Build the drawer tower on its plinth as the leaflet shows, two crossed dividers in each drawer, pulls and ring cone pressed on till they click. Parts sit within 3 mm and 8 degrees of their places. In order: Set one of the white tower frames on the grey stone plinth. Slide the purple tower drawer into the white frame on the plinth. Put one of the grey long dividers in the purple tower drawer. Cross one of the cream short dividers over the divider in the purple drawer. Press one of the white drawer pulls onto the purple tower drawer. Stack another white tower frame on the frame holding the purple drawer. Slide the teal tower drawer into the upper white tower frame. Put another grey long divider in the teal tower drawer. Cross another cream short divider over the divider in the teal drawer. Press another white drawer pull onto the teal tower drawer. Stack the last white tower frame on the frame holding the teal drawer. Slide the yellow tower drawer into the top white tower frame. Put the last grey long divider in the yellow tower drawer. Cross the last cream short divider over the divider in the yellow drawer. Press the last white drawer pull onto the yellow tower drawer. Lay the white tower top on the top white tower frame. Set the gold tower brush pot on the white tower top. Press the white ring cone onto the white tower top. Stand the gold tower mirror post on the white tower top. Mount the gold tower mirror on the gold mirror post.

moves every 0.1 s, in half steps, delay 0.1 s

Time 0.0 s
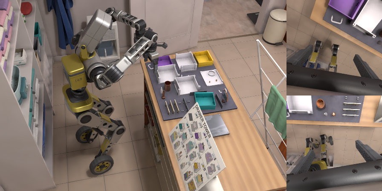C547 R509809598500600500545500411110e461777550 L494840672500600500545500411110e443796722

hold
R500496500 L500496500
R500486500e500486500 L500486500e500486500
R500472500e500470500 L500472500e500470500
R500458500e500458500 L500458500e500458500
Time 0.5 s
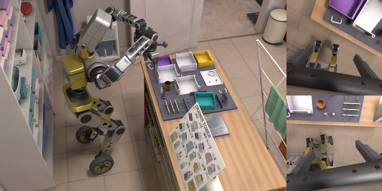C547 R509806598500600500545500411110e461776550 L494837672500600500545500411110e443795722

R500448500e500454502 L500450500e500454498
R500446500e500454504 L500446500e500454498
R500454500e500456502 L500452500e500456498
R500460500e500458500 L500458500e500458500
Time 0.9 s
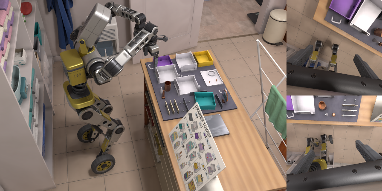C547 R509796598500600500545500411110e461766551 L494827672500600500545500411110e443786722

R500460500e500458500 L500460500e500458500
R500460500e500458500 L500462500e500460500
R500458500e500458500 L500460500e500458500
R500458500e500458500 L500458500e500458500
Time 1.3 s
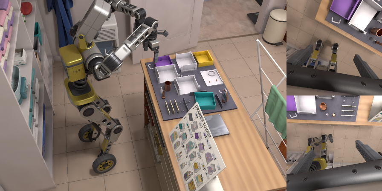C547 R509787598500600500545500411110e461757551 L494818672500600500545500411110e443777722

R500458500e500458500 L500458500e500458500
R500460500e500458500 L500460500e500460500
R500464500e500460498 L500464500e500460502
R500474500e502466494 L500474500e502466504
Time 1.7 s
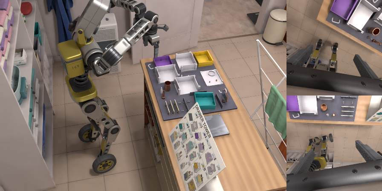C547 R509778598500600500545500411110e461748551 L494809672500600500545500411110e443768722

R500488500e502482496 L500488500
hold
hold
hold
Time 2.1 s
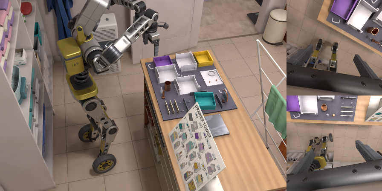C547 R509776598500600500545500411110e461744550 L494807672500600500545500411110e443764722

hold
hold
B500500496
B501500489
B502500481
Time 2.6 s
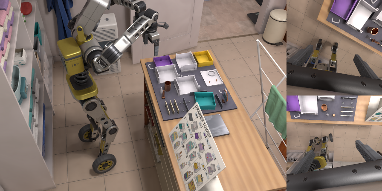C547 R509776598500600500545500411110e461744550 L494807672500600500545500411110e443764722

B503500472
R500500498 B504500464
B505500456
B506500449
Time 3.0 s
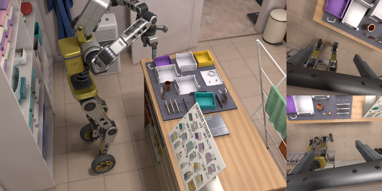C547 R507776590500600500538500408110e455744546 L497807665500600500538500408110e451764719

R500500498 B507500443
L502500498 B507499437
B508499431
B508499426
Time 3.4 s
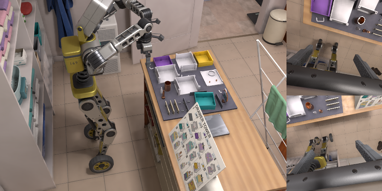C547 R500776574500600500522500403110e441744539 L503807649500600500522500403110e466764710

B509500423
B509500420
B509499418
B509499416
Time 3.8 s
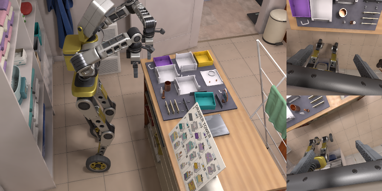C547 R487776554500600500500500400110e422744533 L507807627500600500500500400110e485764694

R498500498 B509499415
B509499416
B509499417
B509500419
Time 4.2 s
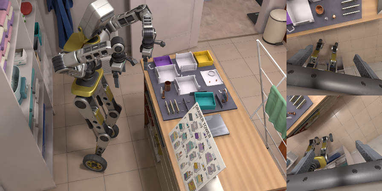C547 R467776536500600500475500403110e399744532 L505807601500600500475500403110e500764672

B509500422
B509500427
B508499431
B507499436
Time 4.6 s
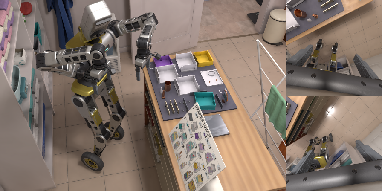C547 R446776524500600500453500412110e378744536 L498807579500600500453500412110e509764649

R500500500 B506499442
B506500449
B505500456
L502500502 B504500464
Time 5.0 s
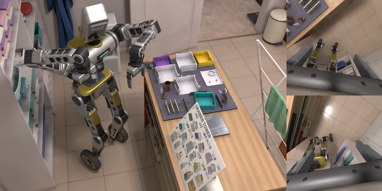C547 R428776519500600500438500421110e364744542 L488807564500600500439500421110e512764631

R502500500 B503500472
B502500480
B501500489
B501500496
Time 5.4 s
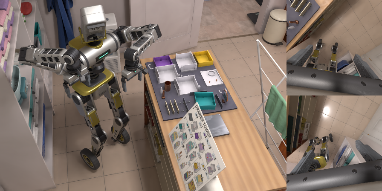C547 R419776517500600500432500427110e357744547 L483807557500600500432500427110e513764622

B502500497
R502500500 B504500494
B507500491
L500500500 B509500489
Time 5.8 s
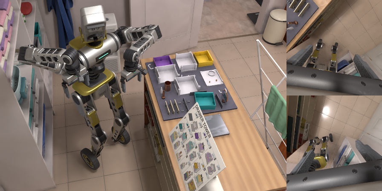C547 R418776517500600500431500428110e357744547 L483807556500600500431500428110e513764620

B509500487
B509500487
B509500488
B508500490
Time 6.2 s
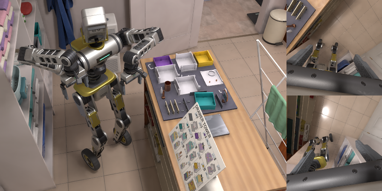C547 R417776514500600500428500430110e356744546 L483807551500600500428500430110e516764614

B505500493
B503500496
hold
hold
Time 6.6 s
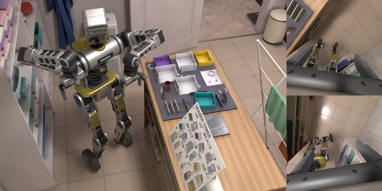C547 R416776513500600500427500432110e356744546 L483807548500600500427500432110e517764610

B500500499
hold
B502500498
B502500497
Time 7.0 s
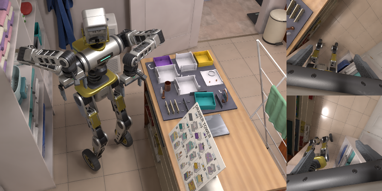C547 R416776513500600500426500432110e356744546 L482807547500600500426500432110e517764610

B502500497
B502500497
B503500496
B504500495
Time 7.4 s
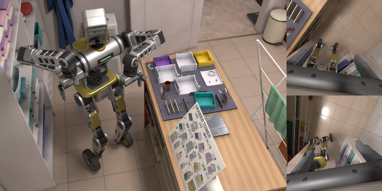C547 R415776512500600500426500433110e356744546 L482807546500600500426500433110e517764608

B504500495
B504500495
B504500495
B504500494
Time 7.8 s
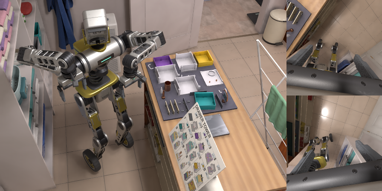C547 R415776511500600500425500434110e356744546 L482807544500600500425500434110e518764606

R500500500 B504500494
B505500493
B505500493
B505500493
